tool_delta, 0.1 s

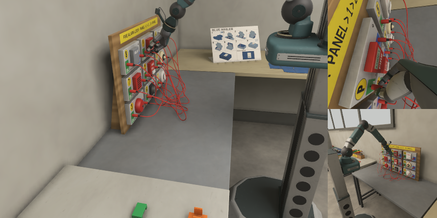R -85 309 1279, -79 53 -30, 25 73 64, 0, tips 14 38 124, 15 61 126, 7 45 63. Base. Camera 1442, -2 45 89, 100 4 0

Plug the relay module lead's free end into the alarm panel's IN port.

R503499501496494501500t504513495i503485495m500500501 B500500500
